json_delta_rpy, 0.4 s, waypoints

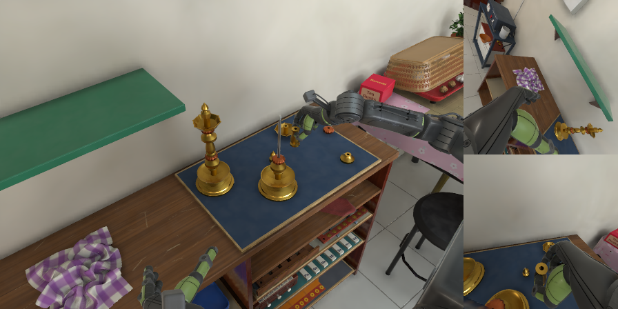R 581 -277 152, 37 37 -85, 70 -72 0, 8, tips 18 30 107, 18 62 108, 7 44 65, -10 41 58, -21 41 52. L 408 302 332, 61 -76 -24, -64 -65 41, 96, tips 15 12 123, 21 -106 124, 4 -106 125, -13 -107 122, -28 -104 102. Base. Camera 110 454 841, 54 -52 -66, -73 -68 -6

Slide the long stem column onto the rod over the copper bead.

{"right": {"position": {"x": -18.7, "y": 30.4, "z": 88.4}, "rotation": {"roll": 0.4, "pitch": -0.1, "yaw": 4.4}, "grip": 0.00, "thumb": {"thumb_x": 1.5, "thumb_y": 16.4, "thumb_z": -9.5}, "index": {"index_x": 4.0, "index_y": -17.0, "index_z": -10.0}, "middle": {"middle_x": 0.0, "middle_y": 1.0, "middle_z": -2.0}, "ring": {"ring_x": -0.5, "ring_y": 0.8, "ring_z": -1.2}, "little": {"little_x": 0.1, "little_y": 0.4, "little_z": -1.1}}, "left": {"position": {"x": -0.7, "y": -0.1, "z": 0.2}}, "base": {"forward": -0.2, "left": -0.2, "turn_left": 0.0}}
